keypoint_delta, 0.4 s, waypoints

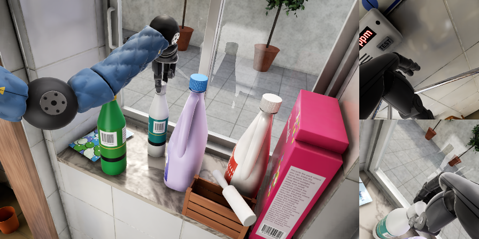R -25 344 687, 0 100 0, 11 0 99, 26, tips 17 25 123, 25 67 125, 6 69 124, -13 41 64. L -752 153 879, 0 100 0, -40 0 -92, 96, tips 17 13 122, 29 -106 123, 6 -107 125, -18 -107 121. Camera 630, 6 56 82, 99 -11 0

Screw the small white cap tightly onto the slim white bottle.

R500500501484501523515501478t501512497i499493498m500494499r500500495 L500500500
